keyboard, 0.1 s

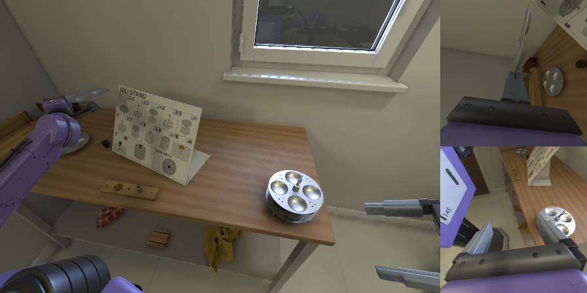R 267 321 133, -76 56 33, 32 -12 94, 94. L -509 301 553, -50 10 86, 5 100 -8, 1. Base. Head 27 41. Camera 1412, 0 66 75, 100 0 0

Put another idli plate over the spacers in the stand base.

L> d25 r5 w1 e3 x1
